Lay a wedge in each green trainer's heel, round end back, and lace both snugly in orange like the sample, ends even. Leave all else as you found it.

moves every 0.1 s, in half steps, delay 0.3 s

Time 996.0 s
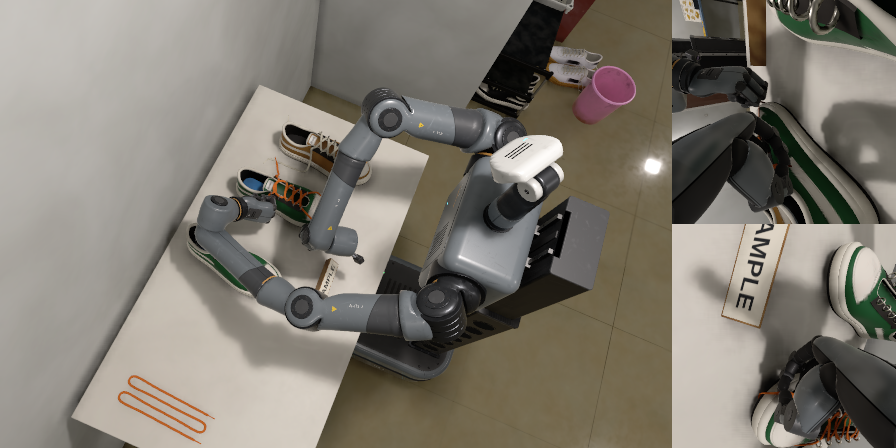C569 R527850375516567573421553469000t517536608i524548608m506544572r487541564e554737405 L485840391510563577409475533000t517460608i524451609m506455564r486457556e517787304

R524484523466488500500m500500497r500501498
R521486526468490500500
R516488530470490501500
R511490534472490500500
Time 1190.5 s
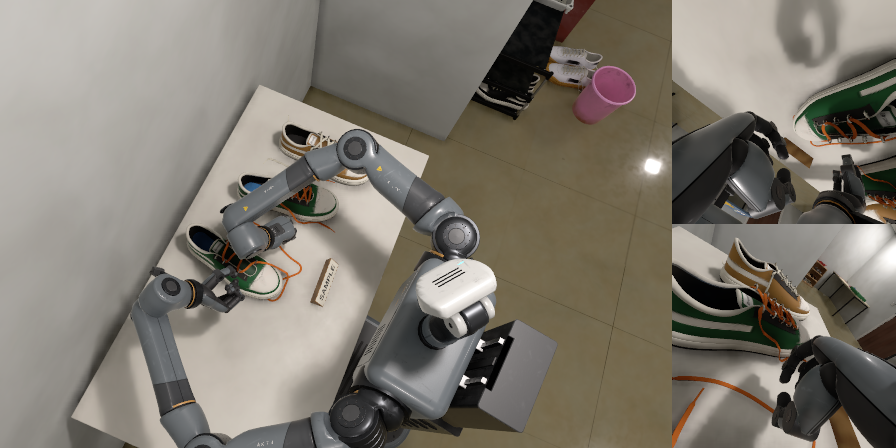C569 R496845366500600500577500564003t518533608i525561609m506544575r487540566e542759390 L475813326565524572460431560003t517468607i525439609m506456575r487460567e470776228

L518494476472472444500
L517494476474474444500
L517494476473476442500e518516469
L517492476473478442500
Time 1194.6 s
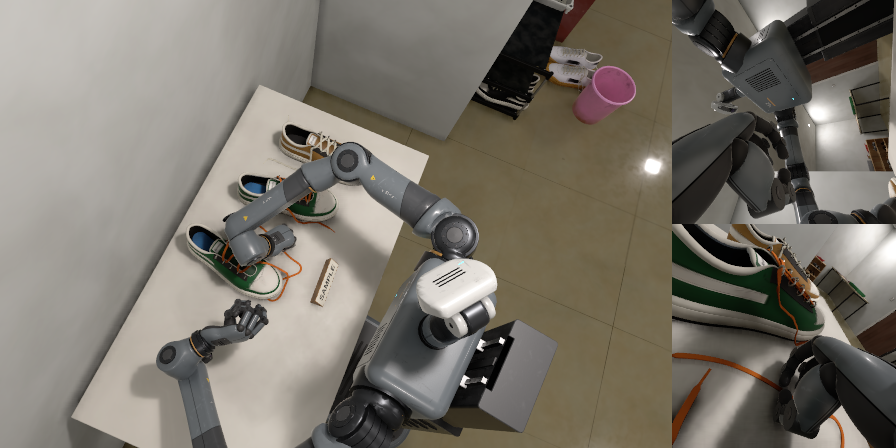C569 R497860365500600500579500562000t518537607i525554609m506544575r487540566e540768387 L484808312541507591420550533003t517468607i525439609m506456575r487460567e483788207

Rt500504500i500495499
Rt500504500
Rt500501499i500498499
R500500500t500504498i499495497m500500498r500500499
R500488500t501507496i500493495m500500497r500500497
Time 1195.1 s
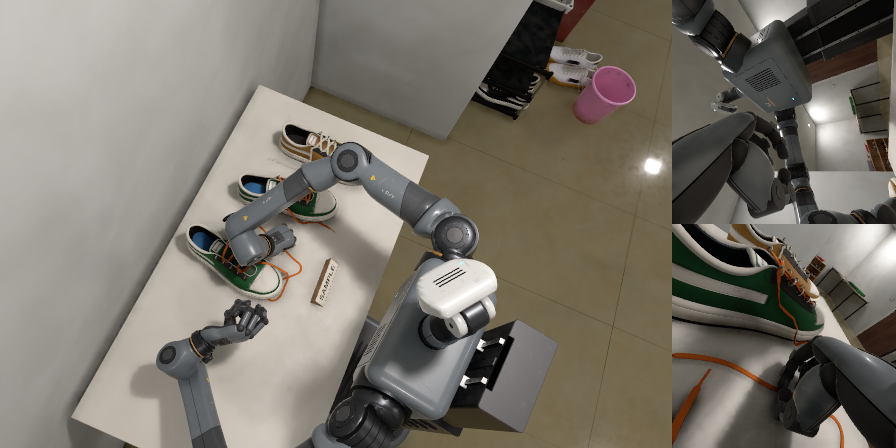C569 R497860365500600500579500562000t518539608i524551610m506544575r487540566e540768387 L484808312541507591420550533003t517468607i525439609m506456575r487460567e483788207

R498470501
R498450501m500500497r500500497
R500436500m500500497r500500497
R500452500m500500497
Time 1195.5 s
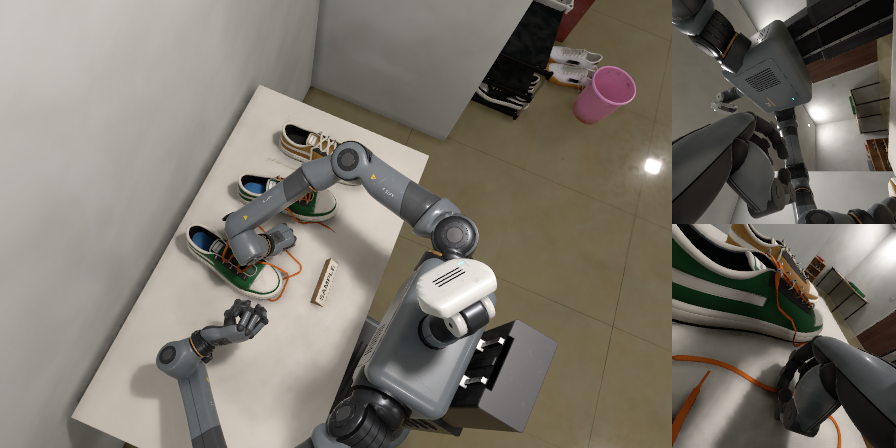C569 R496857366500600500579500562000t517539608i524551610m506544572r487540564e540766387 L484808312541507591420550533003t517468607i525439609m506456575r487460567e483788207

R499480498m500500497r500500497
Rm500500497r500500497
Rm500500497
R503500501498500501500m500500497r500501497
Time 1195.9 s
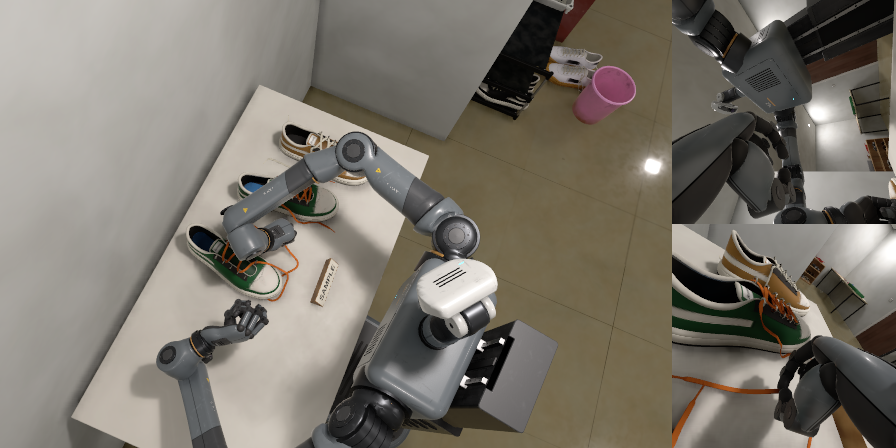C569 R496848365500600500579500562000t517539608i524551610m506544568r487540560e542761389 L484808312541507591420550533003t517468607i525439609m506456575r487460567e483788207

R514472503493496503500m500500497
R526438505486492508500m500501498
R533420507482490509500m500501498r500501499
R534416506480490510500r500502499
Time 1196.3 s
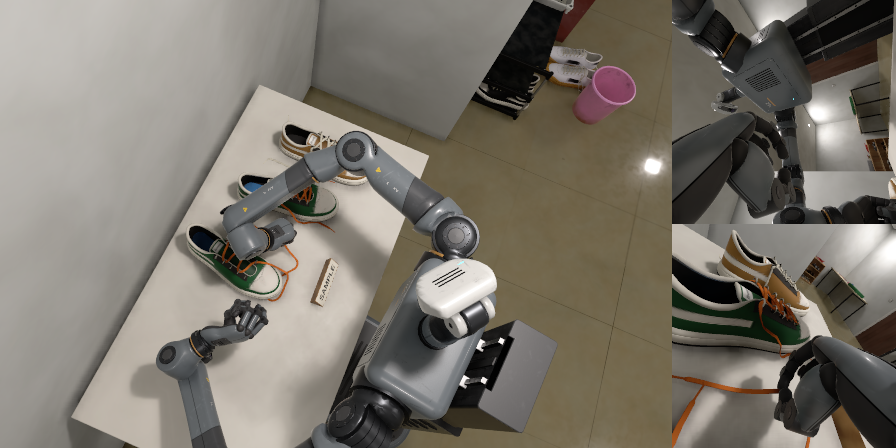C569 R497845365499600498578502563000t517539608i524551610m506544565r487541557e543759391 L484808312541507591420550533003t517468607i525439609m506456575r487460567e483788207

R533414502478488509500
R531410503476486509500
R530406501473484513500
R532402500469482514500 L503500503
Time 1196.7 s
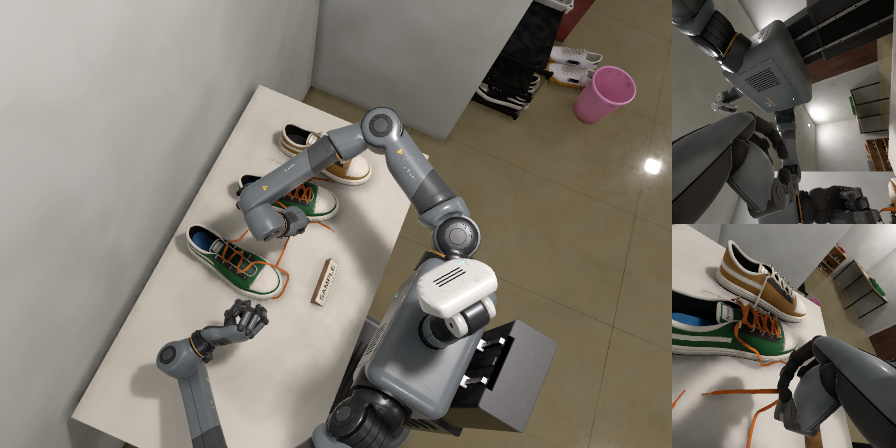C569 R504827366492598483572518568000t517539608i524551610m506545563r486543556e558748402 L484808312541507591420550533003t517468607i525439609m506456575r487460567e483788207

R532402500467482515500 L520498531
R532404498467482515500 L544498562
R529410497469482514500 L555498582
R526422496469482514500 L557500585
